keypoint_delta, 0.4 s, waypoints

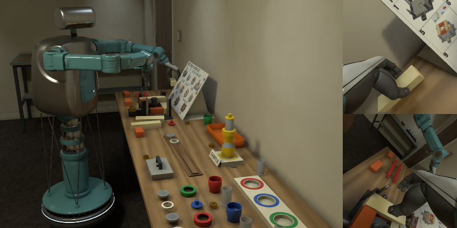R -150 544 2102, 9 100 1, -8 0 100, 56, tips 15 11 125, 21 82 126, 4 82 125. L 11 592 2455, 0 100 0, -100 0 -7, 34, tips 16 -22 124, 21 -71 125, 4 -72 126. Base. Camera 699, 0 32 95, 100 1 0

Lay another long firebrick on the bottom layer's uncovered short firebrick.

R476468472471500493517500499t500499500i500500500m500500500 L482428431513501507483501489t502477494i499515497m500509497 B500500500
